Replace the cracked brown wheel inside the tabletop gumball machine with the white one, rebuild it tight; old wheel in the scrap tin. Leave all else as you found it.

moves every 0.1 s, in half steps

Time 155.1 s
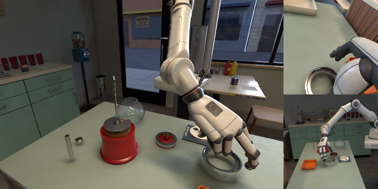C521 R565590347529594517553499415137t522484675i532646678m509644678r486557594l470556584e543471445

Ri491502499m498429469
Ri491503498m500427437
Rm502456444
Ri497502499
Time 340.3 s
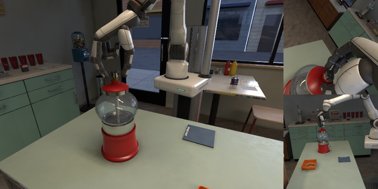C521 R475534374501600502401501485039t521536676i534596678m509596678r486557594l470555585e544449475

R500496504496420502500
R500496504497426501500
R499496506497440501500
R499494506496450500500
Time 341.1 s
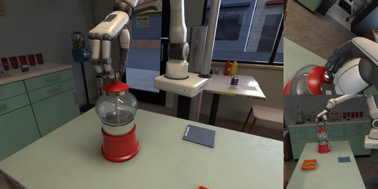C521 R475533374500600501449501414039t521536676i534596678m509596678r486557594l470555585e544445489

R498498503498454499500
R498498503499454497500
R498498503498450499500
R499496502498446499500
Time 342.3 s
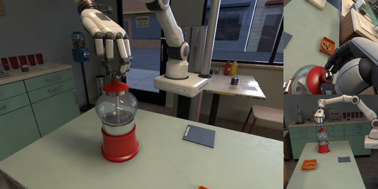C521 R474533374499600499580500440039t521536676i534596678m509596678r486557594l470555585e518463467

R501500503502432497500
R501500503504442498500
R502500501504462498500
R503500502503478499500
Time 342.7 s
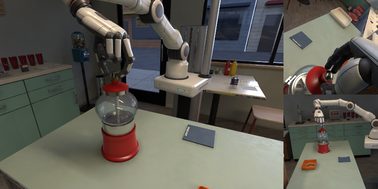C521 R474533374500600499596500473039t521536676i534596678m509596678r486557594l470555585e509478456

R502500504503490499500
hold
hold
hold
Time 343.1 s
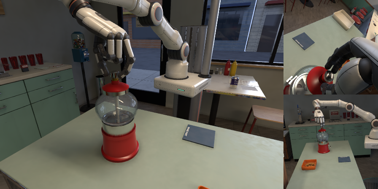C521 R474533374500600500597500475039t521536676i534596678m509596678r486557594l470555585e508481454

Rt500504500i500496500m500496500
Rt500505500i500495500
Ri500495500m500496500
Rt500504500i500495500m500496500
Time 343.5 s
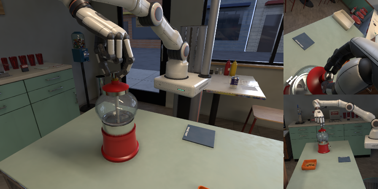C521 R474533374500600500597500475029t522541676i534591678m509592678r486557594l470555585e508482454

Rt500504500i500496500m500496500
Rm500496500
Rt501510497i499495498m500496498r500500499l500500499
Rt502524492i498488496m500490495r500500496l500500497
R501498503500504500500t503533488i497484494m499486493l501501496
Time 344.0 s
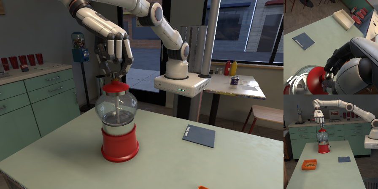C521 R474533374501600500597500475022t522545676i534588678m509588677r486557591l470555583e508482454

R502498504500516500500i497484494r500500496l501501496
R502498504500532500500t503533488i497482494m499485494r500500496l501501496
R502496504499550502500t504534487i497482494r500500496
R502496504497560501500t506536486i497481494m500484494r500501496l500501497
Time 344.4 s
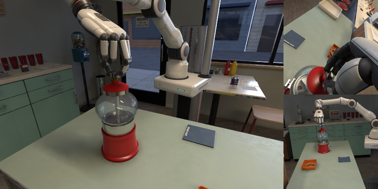C521 R474533374500600502589500454021t520545676i533587677m508588677r486557587l470556578e512472460

R502498504497568501500t506535487i497482494r500501496l500501497
R501498503497576501500t506533488i498484494m500486494r500501496l500501497
R502498504496580502500t505528490i498486495m500488495r499501496l500501497
R502498504496582502500t504524492i498488496m500490496l500501497
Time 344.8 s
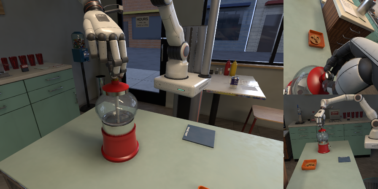C521 R474533374501600501544501410021t520545676i534587678m509588677r486558581l469558574e523456473

R502498504498580503500t504521494i498490497m500491497r499502498l500501498
R502498504499574502500t504520494m499492497l500501499
R502498504498566503500t504519494i498490497r500502499
R502498504498562503500r500502499
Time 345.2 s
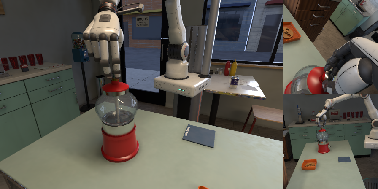C521 R474533374501600501491501400022t521545676i534587678m508588677r486560580l469559572e536448484

R502498504499556502500t504520494
R502498504501550503500t505522493i497488496m500490496
R502498504501546503500
R502498504501540503500
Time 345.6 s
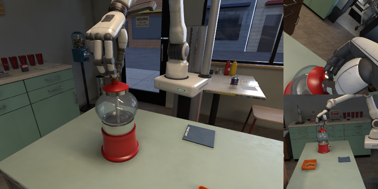C521 R474533374501600500459501409022t521545676i534588678m508588677r486561579l469559572e542445488

R502498504501534503500t504523493i498487496
R502498504501520503500t504524493i498486496m500489496
Rt504524492
R501498503t504523493
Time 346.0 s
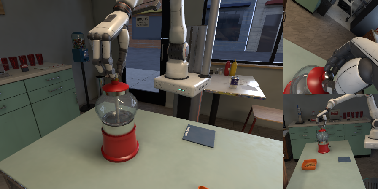C521 R474533374500600500445500417022t521545676i534588678m509588677r486561579l469559572e544445489

Rt504521494i497487496m500490496
R501498503500500500500t504520494i497488496m500491496
Rt504518494i498489496
R501498503500510500500t503517495i498490497m500492497
R502498504500528500500
R502498504500544500500t503521493i498488496m499491496
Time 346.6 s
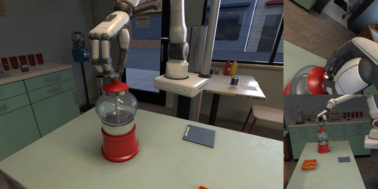C521 R474533374501600500437501422022t521545676i534588678m509588677r486561579l469559572e545444489

R502498504500550500500
R501498503502542501500t504520494
R501498503502522501500t504522493i497487496m500490496
Rt504523493i497486496m500489496
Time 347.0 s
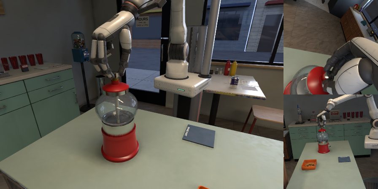C521 R475533374500600500418501443022t521545676i534588678m508588677r486561579l469559572e546445487

hold
hold
R501498503500522500500
R501498503500544500500t504521493i498487495m500491496
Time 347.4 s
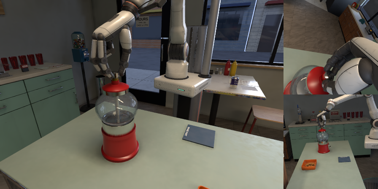C521 R474533374500600500416501445022t522545676i534588678m509588677r486561579l469559572e546445486

R501498503500550500500t504520494i498488496
R501498503502548501500t504519494
R501496503502530501500t504520494
Rt504521494
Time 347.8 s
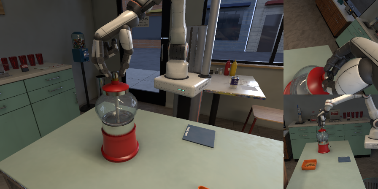C521 R474533374500600500402500478022t521545676i534587678m509588677r486561579l469559572e546447480

hold
hold
R501498503500522500500
R501498503500544500500
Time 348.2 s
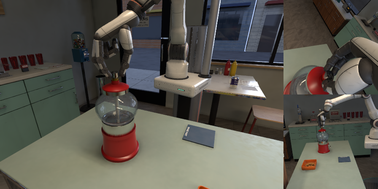C521 R475533374500600500401500485022t521545676i534588678m509588677r486561579l469559572e545448478

R501498503501550498500
R501498503501546498500t505519494
R502498504500530500500
hold
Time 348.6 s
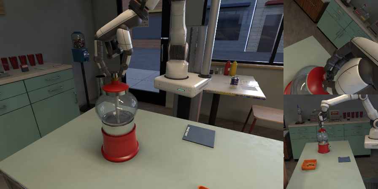C521 R475533374500600500401500516022t521545676i534587678m509588677r486561579l469559572e544451470

hold
R500498504501520498500
R500498504501542498500
R501498503503552499500
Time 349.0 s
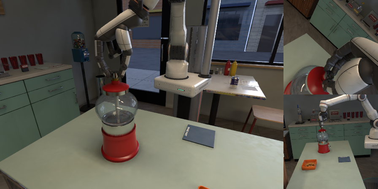C521 R475533374500600500405500532022t521545676i534587678m509588677r486561579l469559572e542454465

R501498503500548500500
R502498504500530500500t506520494
R501498505
hold
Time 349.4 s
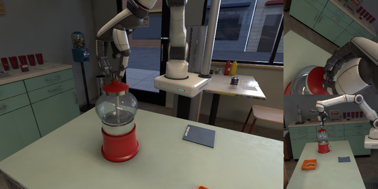C521 R474533374499600500415499552022t520545676i534587678m509588677r486561579l469559572e540459459

hold
R501498505501516498500
R500498504501534498500
R500498504501540498500
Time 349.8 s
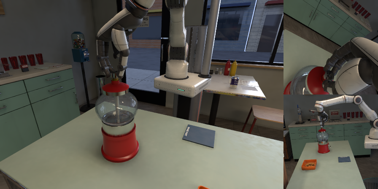C521 R474533374500600501419499559022t520545676i535587678m509588677r486561579l469559572e539463455

R501498505500538500500t508520494
R501498505500524500500
hold
hold
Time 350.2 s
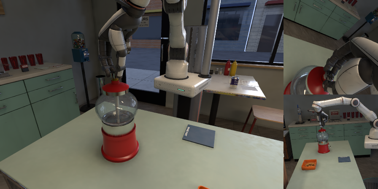C521 R474533374499600501433499575022t520545676i535587678m509589677r486561579l469559572e536468450

R501496505501516498500t510519494
R501496505501530498500
R500498504498534499500
R500498504498532499500
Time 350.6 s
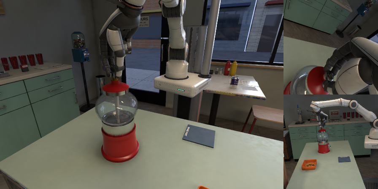C521 R474533374500600501444499583022t520545676i535587678m509589677r486561579l469559572e534473445

R500498504501520498500
R501498505501508498500t511521494i496488496
hold
R501498505
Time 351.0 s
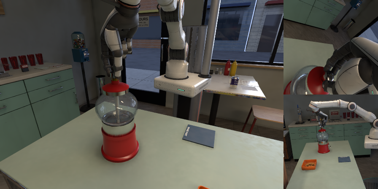C521 R474533373500600501454499589022t520545676i534587678m509589677r486561579l469559572e532478442

hold
Rt509516495i498490497m499492497
Rt503505499i499497499m500497499
Rt500499500i500501500m500501500
Rt500499500i500501500
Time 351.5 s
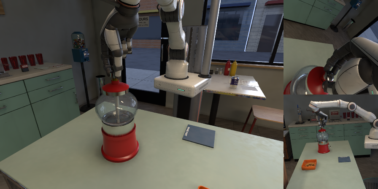C521 R474533373500600501454499589026t519543676i534589678m509590678r486561579l469559572e532478442

Rt500498500i500502500m500502500
Rt500498500i500502500m500502500
Rt501495500i499506500m500505500r500499502l500499502
Rt501494500i499508499m500505500l500500504
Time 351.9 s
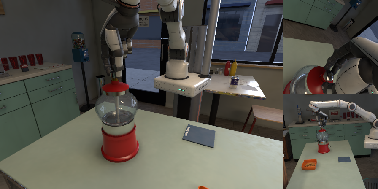C521 R475533374500600501455499589034t520539676i534594678m509594678r486560581l468559573e532478442

Ri499506499m500504500r500497508l500499505
Rt501498500i500502500r500498505l502497508
R500496504500498500500t501497500i500502500m500503500r500496506
R500480504500490500500t501492500i500507500m500508500r500498505l501499503
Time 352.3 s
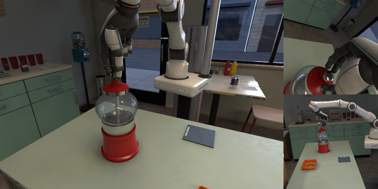C521 R474533374500600501453499588043t521535676i534599678m509598678r486556588l470556582e532478442

R501462505500482500500t501490500i500509500m500510500l500500503
R504440509499472502500r500500503
R507430516499468502500r500501502
R518436532498472499500r500501502
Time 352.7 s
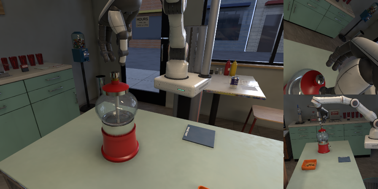C521 R475522375500600501438499578060t522526676i534607678m509607678r486556592l469556584e536469449

R531456550500482500500
R542474571500492500500
R550486581500498500500r500500501
R551490583
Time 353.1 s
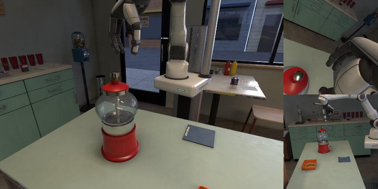C521 R485515391500600500431500572060t522526676i534607678m509607678r486557594l469556584e544453466

R544492575
R534494557
R523496539
R509498519
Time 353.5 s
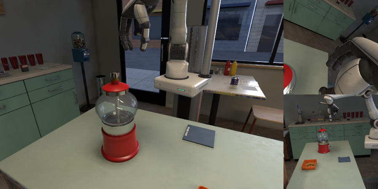C521 R492514401500600500431500573060t522526676i534607678m509607678r486557594l469556584e549447480

hold
hold
R499498502
hold
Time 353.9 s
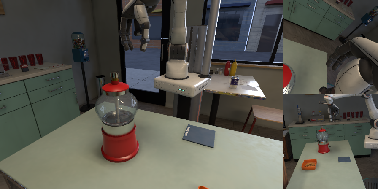C521 R492514401500600501432500573060t522526676i534607678m509607678r486557594l469556584e549447480

R501498503
hold
hold
hold
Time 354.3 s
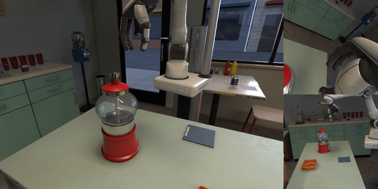C521 R492514401500600501432500573060t522526676i534607678m509607678r486557594l469556584e549447479

hold
hold
hold
hold
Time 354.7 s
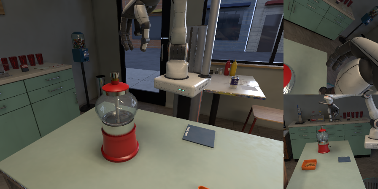C521 R492514401500600501432500573060t522526676i534607678m509607678r486557594l469556584e549447479

done
